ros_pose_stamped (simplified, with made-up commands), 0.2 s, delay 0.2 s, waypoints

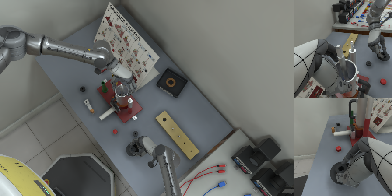R 435 -139 56, -53 31 -79, 50 87 0, 13, tips 16 32 134, 16 73 135, 7 49 68, -12 46 60. L 598 79 206, -37 -21 -91, -51 86 0, 56, tips 12 -13 134, 26 -85 135, 7 -85 135, -11 -47 60. Base. Camera 324 -217 1340, 27 15 -95, 65 -76 7
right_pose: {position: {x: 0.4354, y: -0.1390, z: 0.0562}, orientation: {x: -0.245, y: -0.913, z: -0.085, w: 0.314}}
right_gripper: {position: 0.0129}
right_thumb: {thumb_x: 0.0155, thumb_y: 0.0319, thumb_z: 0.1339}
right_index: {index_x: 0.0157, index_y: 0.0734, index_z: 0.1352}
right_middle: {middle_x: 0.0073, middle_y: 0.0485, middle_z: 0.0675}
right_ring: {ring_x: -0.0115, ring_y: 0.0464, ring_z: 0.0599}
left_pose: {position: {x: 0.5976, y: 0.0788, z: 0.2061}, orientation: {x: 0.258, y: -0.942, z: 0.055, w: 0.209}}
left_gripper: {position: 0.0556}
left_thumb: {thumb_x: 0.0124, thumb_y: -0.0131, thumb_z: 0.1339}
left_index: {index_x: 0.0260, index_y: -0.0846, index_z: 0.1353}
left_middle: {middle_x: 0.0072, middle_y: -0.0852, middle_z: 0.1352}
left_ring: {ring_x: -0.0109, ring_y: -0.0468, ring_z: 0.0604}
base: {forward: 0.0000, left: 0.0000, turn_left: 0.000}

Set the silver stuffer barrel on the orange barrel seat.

right_pose: {position: {x: 0.4360, y: -0.1388, z: 0.0564}, orientation: {x: -0.245, y: -0.914, z: -0.085, w: 0.313}}
right_gripper: {position: 0.0000}
right_thumb: {thumb_x: 0.0155, thumb_y: 0.0599, thumb_z: 0.1240}
right_index: {index_x: 0.0204, index_y: 0.0459, index_z: 0.1263}
right_middle: {middle_x: 0.0073, middle_y: 0.0477, middle_z: 0.0681}
right_ring: {ring_x: -0.0115, ring_y: 0.0459, ring_z: 0.0604}
left_pose: {position: {x: 0.5934, y: 0.0806, z: 0.1821}, orientation: {x: 0.258, y: -0.942, z: 0.057, w: 0.206}}
left_gripper: {position: 0.0412}
left_thumb: {thumb_x: 0.0164, thumb_y: -0.0659, thumb_z: 0.1155}
left_index: {index_x: 0.0229, index_y: -0.0570, index_z: 0.1285}
left_middle: {middle_x: 0.0061, middle_y: -0.0577, middle_z: 0.1264}
left_ring: {ring_x: -0.0109, ring_y: -0.0469, ring_z: 0.0605}
base: {forward: 0.0004, left: 0.0000, turn_left: 0.000}
